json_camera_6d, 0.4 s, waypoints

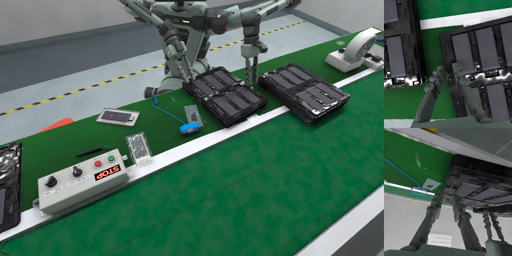R -13 -234 927, 43 90 9, 81 -43 39, 23. L 282 -231 932, 18 83 53, -81 43 -40, 24. Camera 631, 2 -65 -76
{"right": {"position": [-0.013, -0.234, 0.927], "rotation": [-0.391, 0.100, 0.915, 0.813, -0.429, 0.394], "gripper": 0.023}, "left": {"position": [0.282, -0.231, 0.932], "rotation": [0.557, 0.360, -0.748, -0.811, 0.431, -0.396], "gripper": 0.024}}

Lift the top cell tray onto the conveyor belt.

{"right": {"position": [-0.013, -0.217, 0.944], "rotation": [-0.396, 0.106, 0.912, 0.812, -0.424, 0.401], "gripper": 0.023}, "left": {"position": [0.282, -0.214, 0.948], "rotation": [0.557, 0.361, -0.748, -0.811, 0.431, -0.396], "gripper": 0.024}}
